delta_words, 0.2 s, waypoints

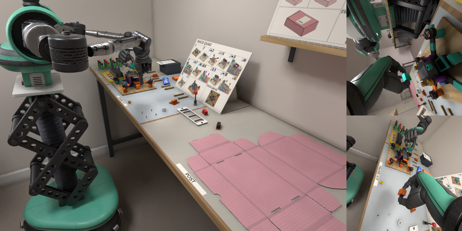R -153 353 1024, 1 100 0, -13 0 99, 13, tips 14 28 125, 15 66 125, 7 45 64, -10 43 57, -21 41 52. L -242 359 1295, 59 53 -61, 71 1 70, 10, tips 15 -31 124, 15 -65 125, 7 -45 63, -10 -42 56, -22 -42 51. Base. Camera 494, 0 47 88, 100 1 0

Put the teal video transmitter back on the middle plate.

R right 0 close 13t501508498i501492498m500500500r500500500l500500500 L right 4 down 12 near 5 tipnear 3 cw 8 tipright 3 close 10t501492498i501507498m500500500r500500501l500500500 B500500500
